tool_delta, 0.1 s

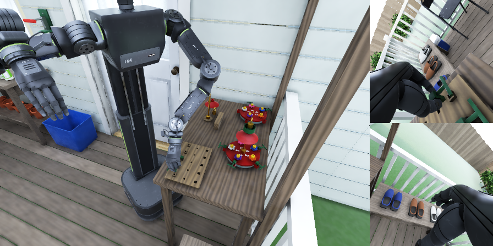R -330 269 412, 0 100 0, 74 0 -68, 81, tips 13 -10 103, 18 89 104, 3 90 105, -11 90 102, -24 88 86. L -47 712 561, 23 96 -12, 34 3 94, 3, tips 13 -28 104, 13 -50 105, 6 -37 58, -9 -34 52, -17 -33 47. Base. Camera 774, 0 62 78, 100 0 0

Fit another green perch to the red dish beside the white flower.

R501500500500500500500t500500500i500500500r500500500 L462548490500500500498t501491497i502507497m500500498r500500500l500500499 B500500500
